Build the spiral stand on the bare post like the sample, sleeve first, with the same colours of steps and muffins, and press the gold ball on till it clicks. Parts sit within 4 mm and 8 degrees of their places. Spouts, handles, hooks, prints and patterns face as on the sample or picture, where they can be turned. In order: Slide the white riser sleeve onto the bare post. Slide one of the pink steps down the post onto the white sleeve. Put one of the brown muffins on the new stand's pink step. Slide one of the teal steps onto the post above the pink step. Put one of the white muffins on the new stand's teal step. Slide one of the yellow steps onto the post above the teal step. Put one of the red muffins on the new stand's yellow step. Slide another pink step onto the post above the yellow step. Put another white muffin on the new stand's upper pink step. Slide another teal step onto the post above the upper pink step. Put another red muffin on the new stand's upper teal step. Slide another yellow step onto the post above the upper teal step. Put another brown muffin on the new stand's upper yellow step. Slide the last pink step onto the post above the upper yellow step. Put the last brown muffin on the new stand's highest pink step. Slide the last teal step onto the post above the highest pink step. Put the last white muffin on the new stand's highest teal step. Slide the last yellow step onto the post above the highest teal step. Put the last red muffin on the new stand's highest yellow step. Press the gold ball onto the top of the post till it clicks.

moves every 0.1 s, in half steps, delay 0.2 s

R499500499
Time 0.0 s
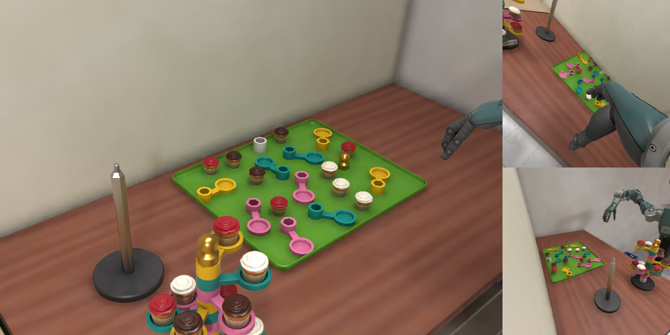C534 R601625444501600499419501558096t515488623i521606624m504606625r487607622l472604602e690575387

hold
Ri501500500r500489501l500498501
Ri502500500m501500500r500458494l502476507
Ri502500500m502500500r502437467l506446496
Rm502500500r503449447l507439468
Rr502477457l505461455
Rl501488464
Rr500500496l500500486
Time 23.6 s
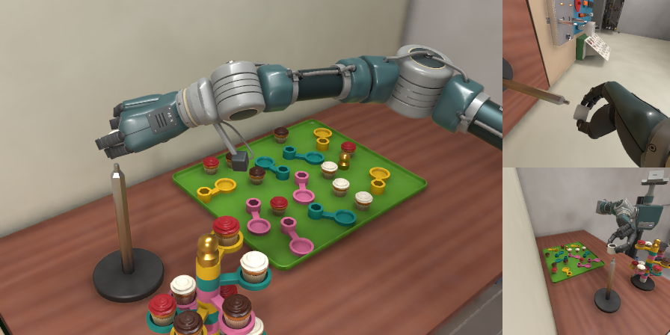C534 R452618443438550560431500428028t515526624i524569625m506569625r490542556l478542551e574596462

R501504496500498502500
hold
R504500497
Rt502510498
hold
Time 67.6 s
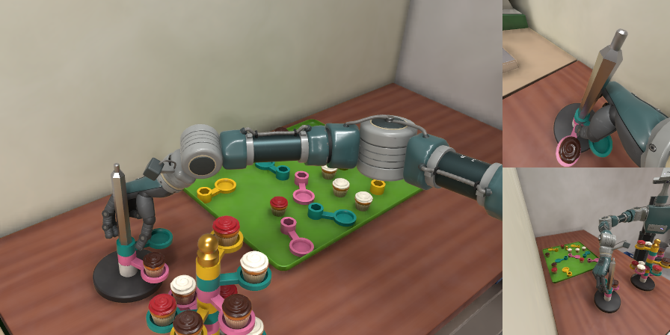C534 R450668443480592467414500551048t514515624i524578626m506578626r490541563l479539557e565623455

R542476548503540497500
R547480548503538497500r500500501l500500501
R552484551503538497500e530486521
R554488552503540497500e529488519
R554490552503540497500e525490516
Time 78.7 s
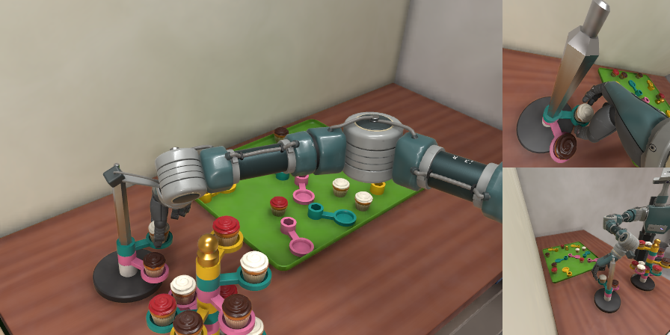C534 R463669450484599498489500599051t515514624i523580625m506580626r490540565l478539559e556618447

R504458505
R513456527501498502500
R523462553500494504500
R532476578499490509500
R538498592498486511500e571500560
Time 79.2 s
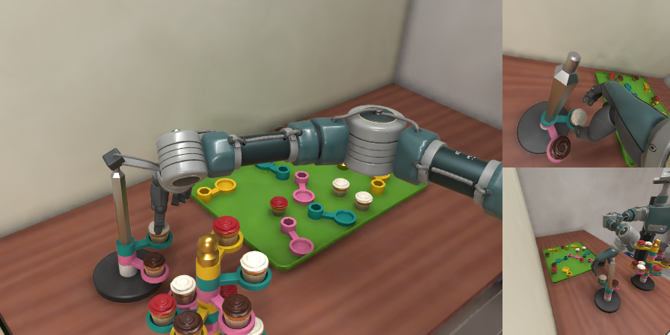C534 R465660454483599498488500599051t515514624i523580625m506580626r490540566l478539559e559615451

R540518598499484513500
R540530598497482514500
R538540597497480514500
R536540598498480516500
R534546594498480516500
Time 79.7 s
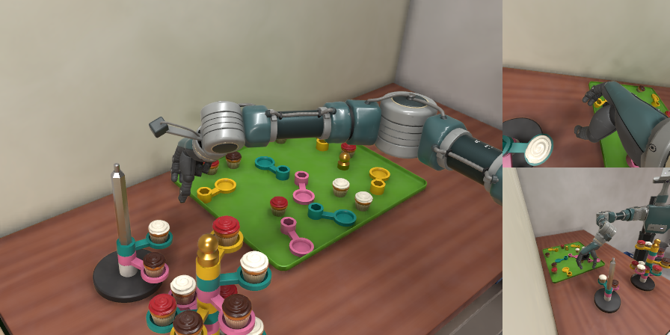C534 R473662475475597494476500597051t515514624i523580625m506580626r490540566l478539559e575616463

R533548590495482515500
R528550577496486512500e533514513
R519546561497492510500
R513536538
R508528521501498502500
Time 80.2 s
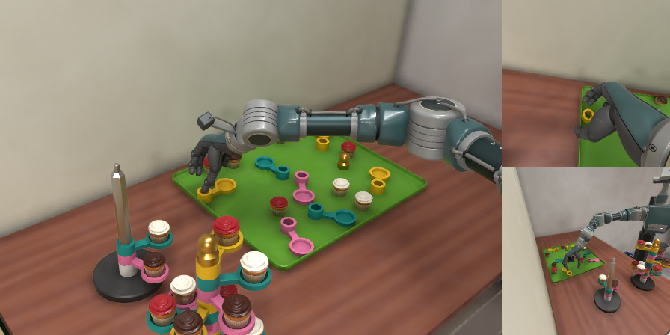C534 R480674498465593485461500592051t515514624i523580625m506580626r490540566l478539559e590622470

R504516505
R502506499
R501500497
hold
hold
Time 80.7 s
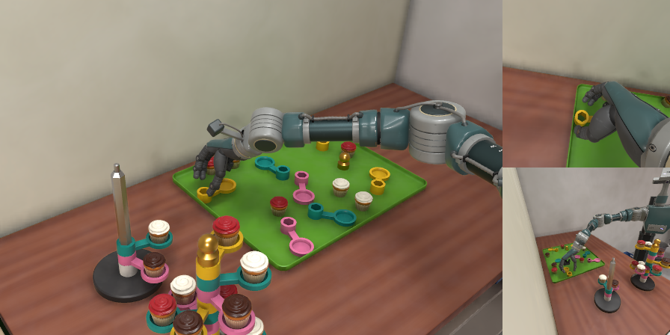C534 R481681504463592484459499591051t515514624i523580625m506580626r490540566l478539559e590624470

hold
R503512497498500501500t500505500i500495500m500495500
R501524497
R501532497t500505500i500495500m500495500
R501528497t500502500i500499500m500498500
R503518497t500506499i500497499m500497499r500500498l501500498
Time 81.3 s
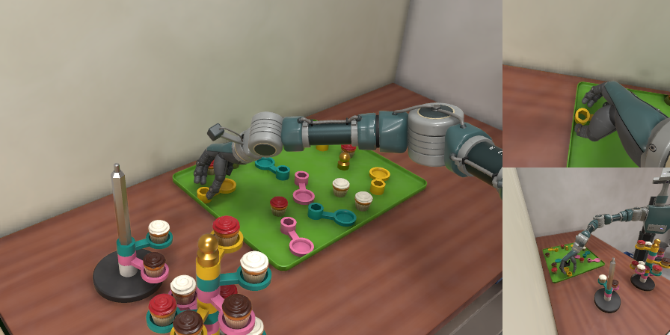C534 R481685504463592483459500591042t515518624i523575625m506576626r490540566l478539559e589625469

Rt500499500i500499500m500499500r500499500l501500500
Rt500504500i500497500m500497500r500500499
R501498497t500499500i500501500m500500501r500500501
Ri500501500l500500501
Rm500501500
Rt500502500i500498500m500496499
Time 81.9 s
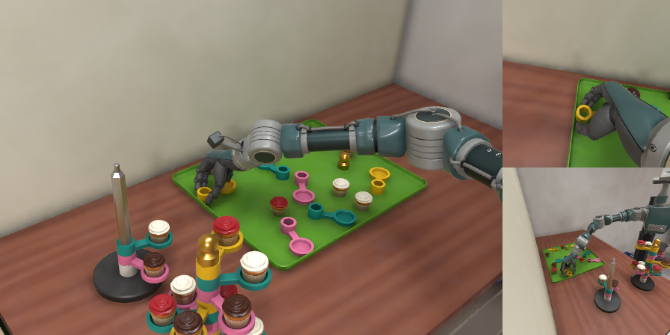C534 R481688504463591483459500591036t515521624i523572625m506573626r490540565l479539559e589626469

Rt500508500i500492500m500494499
R503500497t500510500i500490500
Rt500503500i500496500m500495500
Rt500497500i500501500m500496500
Rt500504499i500497499m500499500
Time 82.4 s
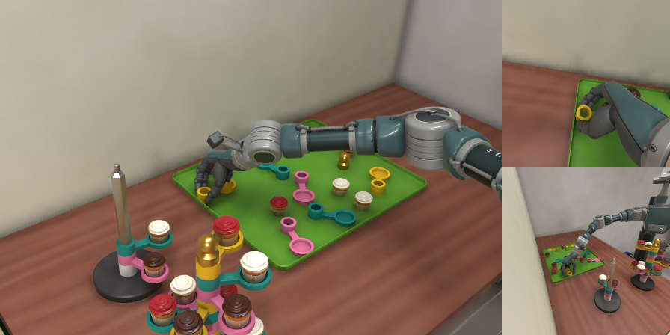C534 R481688504463591483459500591028t515525624i524569626m506568625r490540566l479539560e589627469

Rt501513497i499493498m500498498r500500498l500500498
Rt501518496i499491498m500496498r500500497
R500496496t501513497i499493498m500496498l501500497
R500484496t501513497i499492498m500495498r500500497l501501497
R499468492t501514497r500500497
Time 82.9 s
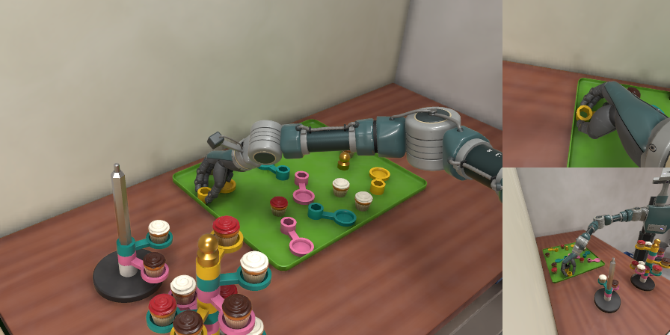C534 R481688504463592483459500591026t515526624i524568625m506567625r490540564l479539558e589627469

R490444480500496500500r500500497l500500498
R482426464500492500500t502515496m499494498r500500497l500500498
R472414449500488500500i499491498l500500498
R471412443500484500500t502515496r500501497l500501498e484472498
R467412438500482500500m500493498l500501498e481470495
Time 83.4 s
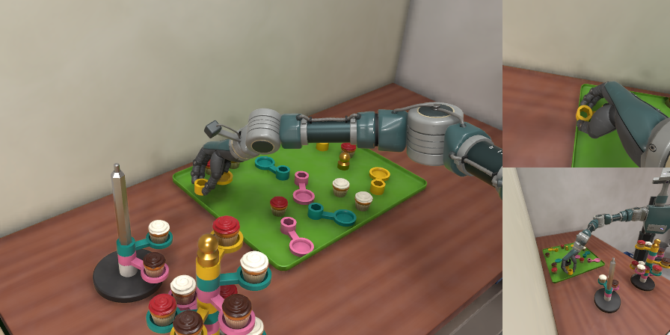C534 R478676499464592482456500590026t515527624i524567625m506567625r490540560l479540554e589623469

R468412435500480500500t500514496i499496499m500491497e474472493
R468414433500480500500r500501499l500501499e470476490
R468414433500478500500l500501499e472478487
R467416431500476500500t500515496m500490497r499501499e466474485
R468416433500474500500r499501499
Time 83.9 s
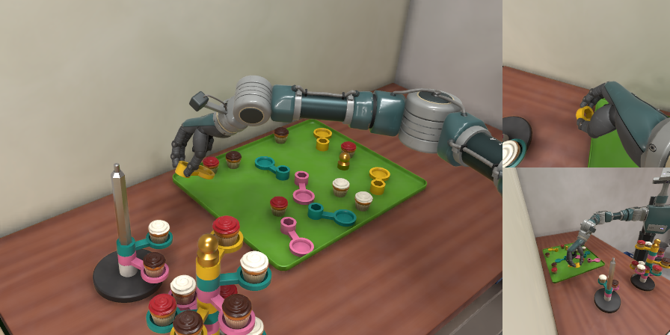C534 R471657486467592477443500582022t516528624i524563624m506568625r490541557l478541552e585617468

R467416431500470500500
R469418431500468500500i499495499m500489496r500501499
R468420429500466500500t500516496
R465422428501464502500t500516495
R463430422501464502500
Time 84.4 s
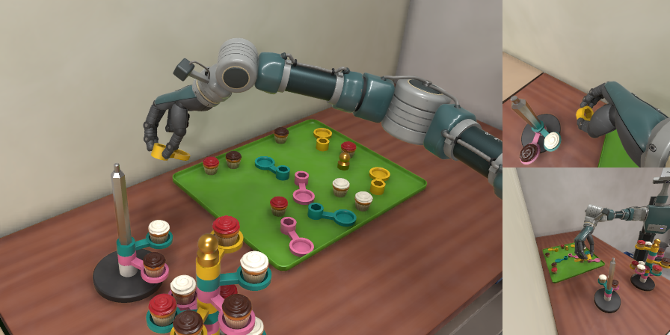C534 R462636468474592470425500566022t516529624i524563625m505568625r490542556l478542551e576610463

R462440418500466500500
R463460422500472500500
R469482431500480500500
R479502452500490500500e477496475
R489512472500496500500
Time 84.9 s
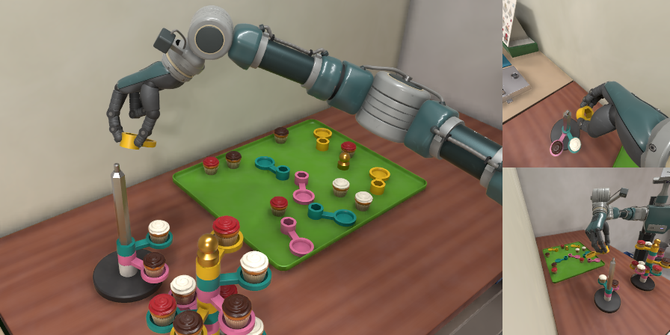C534 R452620447485592464408500539022t516529624i524563625m505568625r490543556l478542551e560603451

R498510488501498502500
R502506493
Rt499515495m501488495
hold
hold
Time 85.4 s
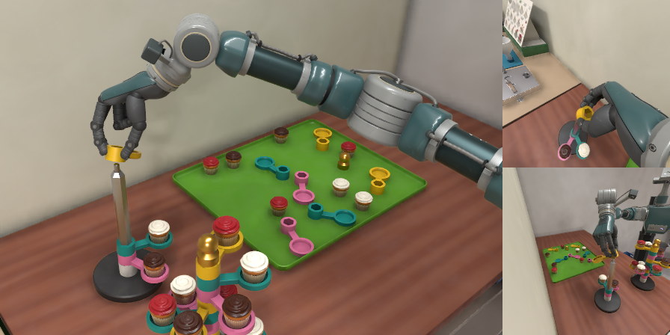C534 R450622443485592463407500536022t516529624i524563625m505568625r490543556l478542551e559603450

R501494497502500499500
R502488495506498498500
R502488493515496494500
R500490489523494493500
R499494487531494490500
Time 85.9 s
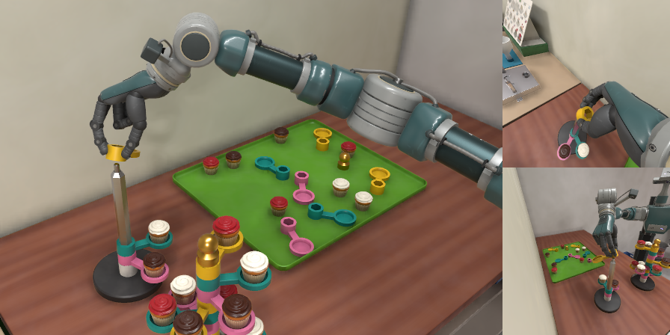C534 R450621443486592464407500536022t514528624i524563625m507568625r490543556l478542551e559603449

R499494487535494491500
R501494487535492491500
R501496487533492491500
R500500489529494493500
R500504489526496494500
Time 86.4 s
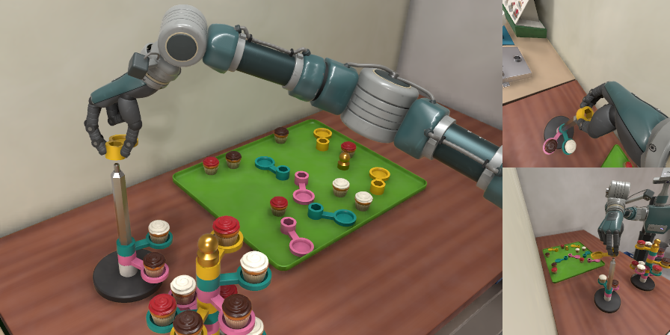C534 R449620441495599488405499530022t514528624i524563625m507568625r490543556l478542551e555597444

R502506493518496497500
R502508495512498498500
R504506499
Rt502517495
hold
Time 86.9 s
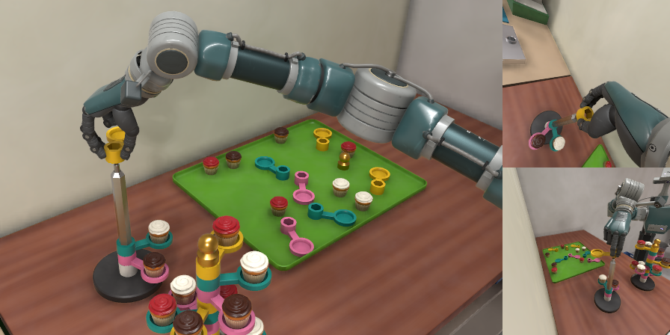C534 R449621441500600508403498526022t514528624i524563625m507568625r490543556l478542551e553596441

R503498497
hold
hold
R501512497502504499500
R500524496504506499500
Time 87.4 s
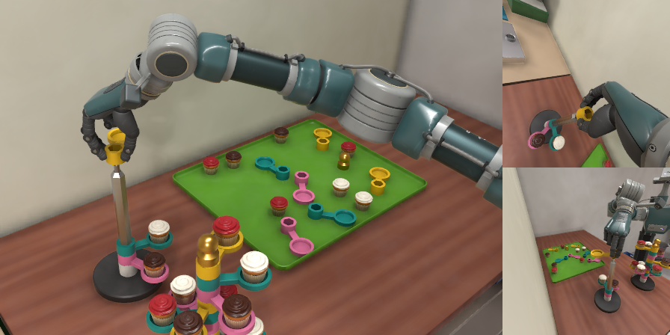C534 R449622441500600508403498526022t515528624i524562625m507568625r490543556l478542551e553596441

R502536495502506499500e499508503
R503540497502504499500e502514506
R504542499e500520506
R501540497498500501500e498524505
R504534499491500504500
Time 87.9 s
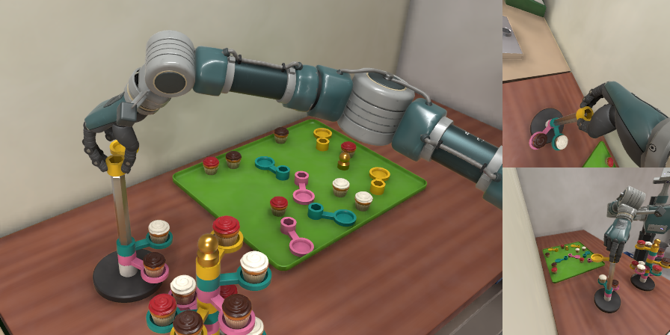C534 R449628440501600510404498530022t515528624i524562625m507568625r490543556l478542551e553598442

R504528500479500508500
R505522502469500510500
R503520503464498512500
R503518503462498513500
R506520504462500513500
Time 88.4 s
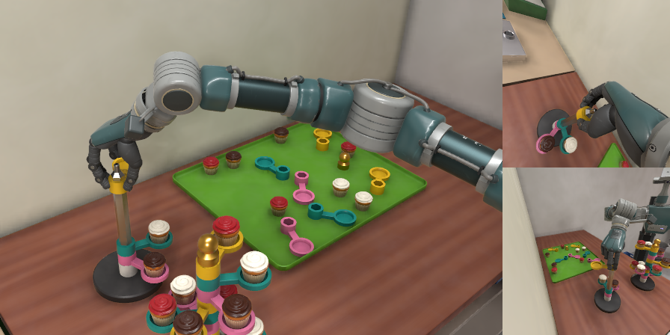C534 R449637441496600494405498530022t515528624i524563625m507568625r490543556l478542551e557606448

R506526504464500512500
R505540502468498510500
R503568501479500506500e513542510
R502592499
R504594499498500501500
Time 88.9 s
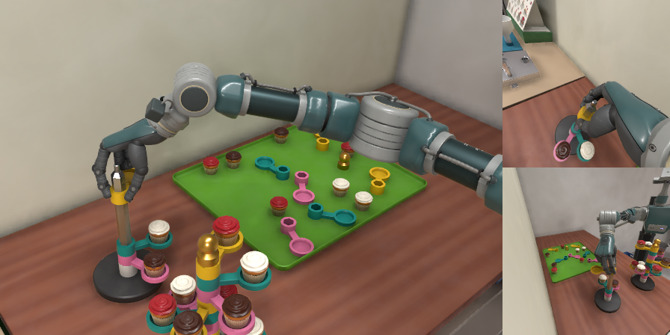C534 R449643441487593466404498529022t515528624i524563625m507568624r490543556l478542551e561614453

R504580499
R504556499
R503538497
R503520497
hold
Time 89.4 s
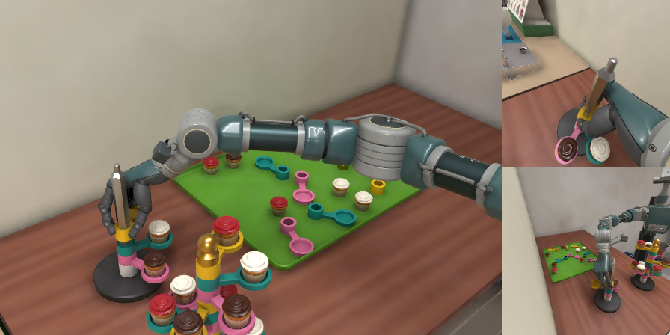C534 R449664441486591462404498529022t516528624i524563625m507568624r490543556l478542551e563623453

hold
hold
hold
Rt500508498i500498499m499494498
R501496497t500501500i500500501m500499500
Rt500499500i500501500m500501500
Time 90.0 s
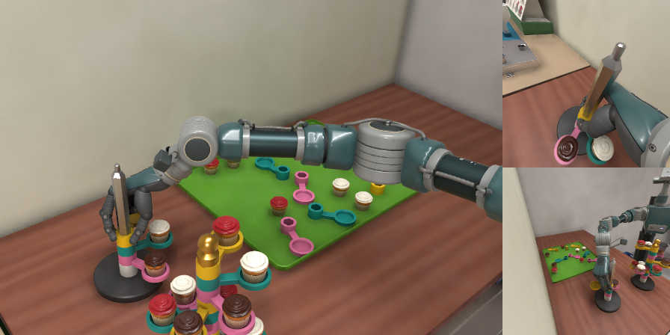C534 R449666441486592462404498529022t516528624i524563625m507568624r490543556l478542551e563625453

Rt500499500i500502500m501502500
Rt500498500i500503500m500502500
Rt500498500i500503500m500503500
Rt500491500i500511500m500508500r500500503l500499503
R503496497t500491500i500512500m500508500r500499504
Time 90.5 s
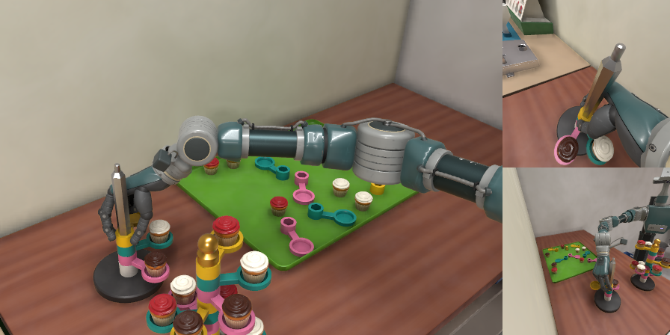C534 R449666441486591462404498529029t515525624i524566625m507571625r490543556l478542551e563625453

R503484497m499505501r500498507l501498506
R504470500500502500500l500499503
R510464520502512499500t500498500r500501503l500500503
R518468540504524499500r500500502l500500502
R528474560504534499500r500500502
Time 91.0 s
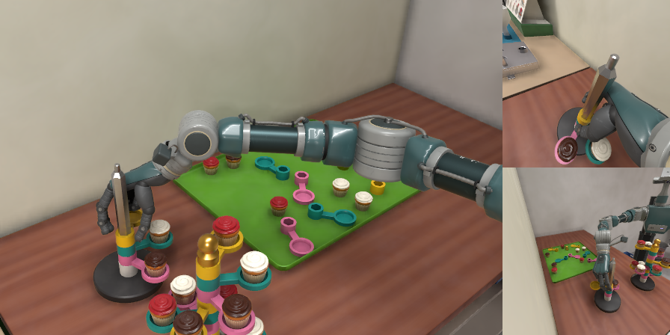C534 R449662441486591462405498531047t515516624i524578625m506578625r490541563l478540556e563624453

R533476573504538499500e532478528
R538482582504540499500r500500501l501500501e537478529
R540484585503540497500r500499501
R545490588503540497500
R547492589505538496500l500499501
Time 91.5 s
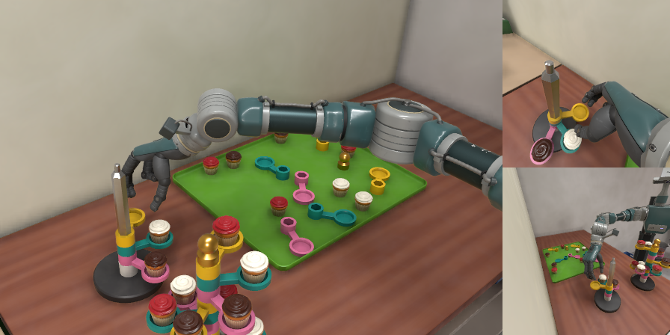C534 R456657459477593471419498558048t515515624i524578625m506578625r490541565l479540559e571618460

R554496590505538496500
R557498592502540495500
R562500592502540495500e534490517
R565502590502540495500
R569502589503540497500
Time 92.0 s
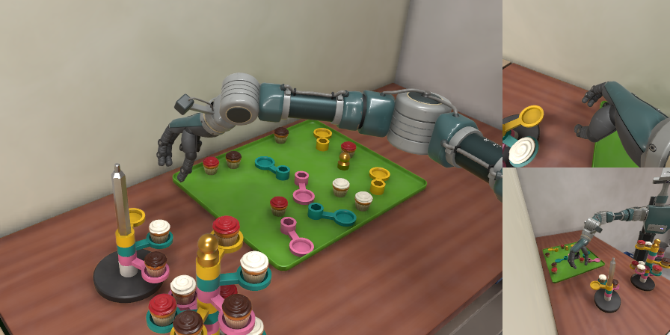C534 R470656486471594483447499585048t515515624i524578625m506578625r490540566l478539560e581616467

R572504586501540497500
R577506582500538496500
R580506578502538495500
R583508575502540495500
R585510570500540496500
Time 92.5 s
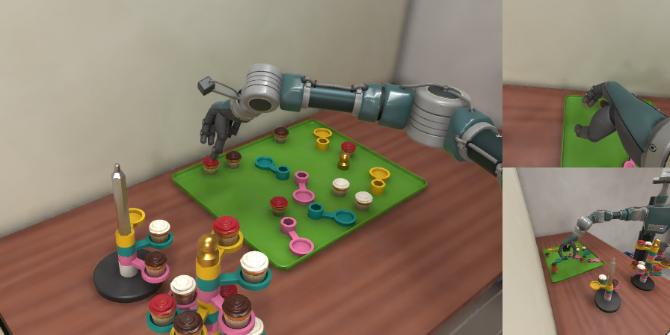C534 R487657507471595493475499597048t515515624i524578625m506578625r490540566l478539560e589615470

R591512568500540494500
R594512564500540494500e531494509
R595512562500540496500
R595510557499540496500
R598514554498538494500
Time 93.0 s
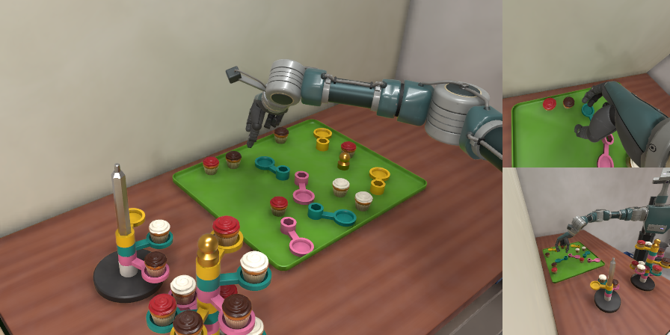C534 R509661526474597504510499599048t515515624i524578625m506578625r490540566l478539560e598615473

R599514551498538494500
R601516549499540496500
R602516546499540496500
R603518544499540496500
R604518541498540494500
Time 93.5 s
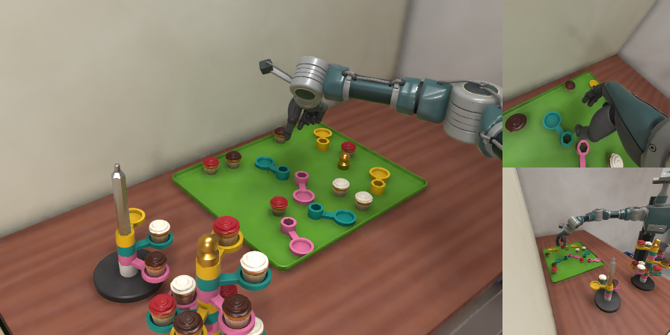C534 R537665541481598511547500588048t515515624i524578625m506578625r490540566l478539560e609615475

R603522539496540495500
R603524537497538497500
R591526531497534499500
R578524523499530496500
R555524515499522496500
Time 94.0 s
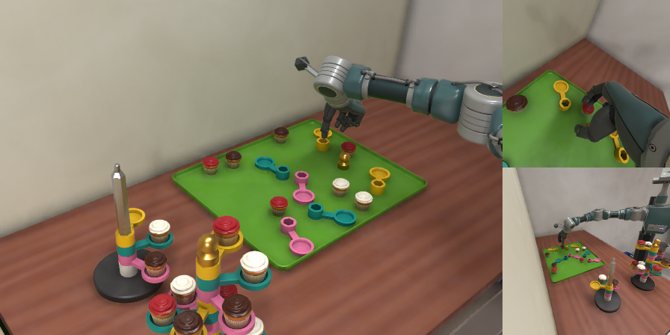C534 R562672552487598513574500568048t515515624i524578625m506578625r490540566l478539560e615616475

R533522508499512498500
R515516501
R506506498500502500500
hold
hold
